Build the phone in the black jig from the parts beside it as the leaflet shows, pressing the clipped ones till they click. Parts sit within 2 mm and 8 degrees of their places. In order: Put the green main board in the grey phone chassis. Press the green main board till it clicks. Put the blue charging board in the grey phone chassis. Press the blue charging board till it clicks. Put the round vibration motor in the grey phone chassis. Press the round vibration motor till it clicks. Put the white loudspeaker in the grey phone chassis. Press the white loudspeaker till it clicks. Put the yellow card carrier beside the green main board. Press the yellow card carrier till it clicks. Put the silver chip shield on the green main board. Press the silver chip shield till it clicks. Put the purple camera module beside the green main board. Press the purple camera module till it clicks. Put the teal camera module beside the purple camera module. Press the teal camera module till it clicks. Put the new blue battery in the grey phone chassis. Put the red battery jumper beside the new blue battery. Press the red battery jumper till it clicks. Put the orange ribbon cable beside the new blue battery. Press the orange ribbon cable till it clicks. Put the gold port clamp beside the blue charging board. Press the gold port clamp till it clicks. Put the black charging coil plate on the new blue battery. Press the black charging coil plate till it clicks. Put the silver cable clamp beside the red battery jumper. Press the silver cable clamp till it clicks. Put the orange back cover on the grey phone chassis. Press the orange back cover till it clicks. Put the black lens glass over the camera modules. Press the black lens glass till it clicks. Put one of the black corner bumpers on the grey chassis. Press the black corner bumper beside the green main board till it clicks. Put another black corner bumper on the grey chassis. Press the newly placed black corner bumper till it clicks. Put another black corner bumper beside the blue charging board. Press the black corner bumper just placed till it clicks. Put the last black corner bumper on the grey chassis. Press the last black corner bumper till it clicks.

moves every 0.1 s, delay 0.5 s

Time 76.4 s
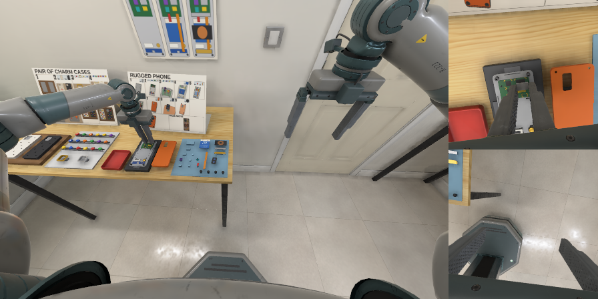C548 R565574334500600500600500494128e637544310 L407633386500600500600500496020e363554314

L500501499500500500490
L501504499500500500490e502499502
L501506499500500500490
L501506499
L501504499
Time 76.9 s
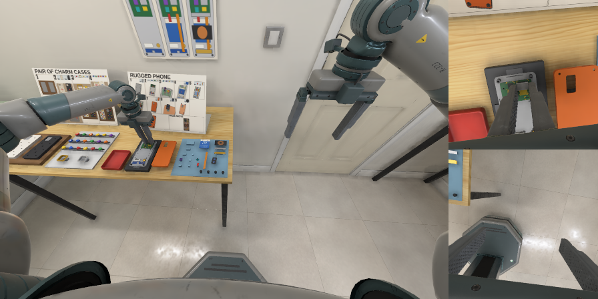C548 R565574334500600500600500494128e637544310 L407634386500600500600500496020e362554314

hold
L500500499500500500514
L500499499500500500506
hold
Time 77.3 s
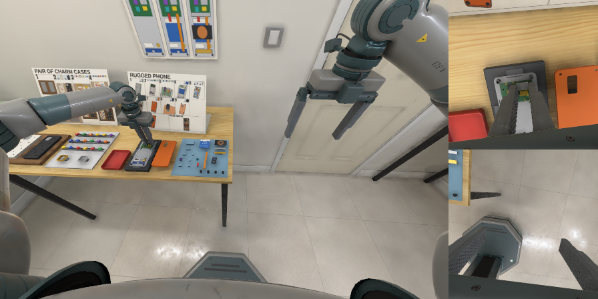C548 R565574334500600500600500494128e637544310 L407635386500600500600500496019e363554314

hold
L501497499
L501493499
L501491499
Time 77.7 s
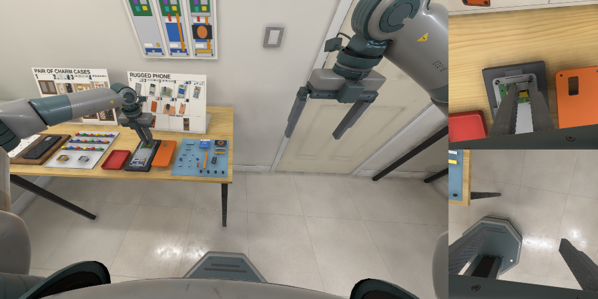C548 R565573334500600500600500494128e637544310 L407636386500600500600500496033e363554314

L500493500
hold
hold
hold
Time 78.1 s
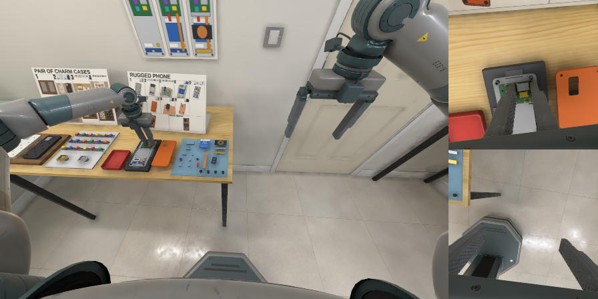C548 R565573334500600500600500494128e637544310 L407636386500600500600500496025e363554314

L501499499500500500475
hold
hold
L500499499
